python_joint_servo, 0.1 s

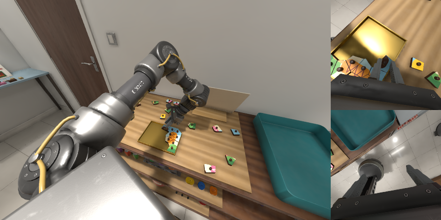R joints -17 138 27 111 -73 43 137, 421 -426 320, 0 0 -100, 0 -100 0, 110. L joints 110 15 -145 90 -77 30 100, 482 358 62, -37 43 -82, 76 65 0, 24. Torso joints 661. Base. Head 41 39. Camera 115 55 567, 59 50 -64, 65 -76 0
right.servo_j([-0.294, 2.404, 0.479, 1.935, -1.274, 0.743, 2.383])
right.gripper.move(0.110)
left.servo_j([1.921, 0.261, -2.528, 1.575, -1.339, 0.519, 1.738])
left.gripper.move(0.024)
torso.move(0.661)
base.move(0.000, 0.000, 0.000)
head.move(0.709, 0.689)

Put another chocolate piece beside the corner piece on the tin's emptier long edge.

right.servo_j([-0.296, 2.405, 0.478, 1.932, -1.273, 0.743, 2.382])
left.servo_j([1.967, 0.311, -2.467, 1.607, -1.276, 0.470, 1.739])
